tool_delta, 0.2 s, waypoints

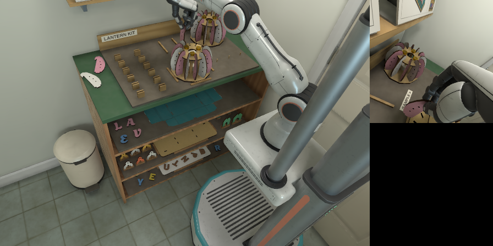R 39 638 1191, 7 99 7, 92 -10 38, 0, tips 22 56 176, 34 77 178, 9 77 178, -15 61 80, -32 60 72. Base. Camera 1699, 5 75 65, 100 -7 0

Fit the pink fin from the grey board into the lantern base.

R484515510504494516500t504533485i496483493m499483491r500500500l501499500 B500500500
